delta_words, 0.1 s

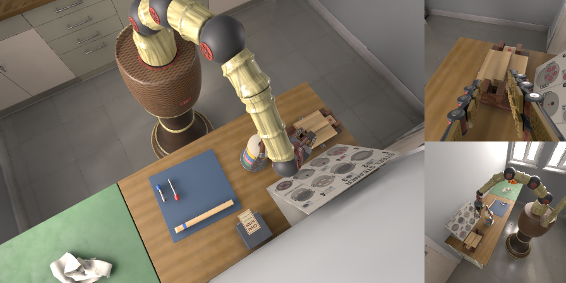R 370 897 361, 52 62 59, 75 0 -66, 36. Base. Camera 1164, -1 94 35, 100 1 0

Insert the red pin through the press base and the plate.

R left 41 up 29 near 31 tipaway 1 ccw 6 B500500500
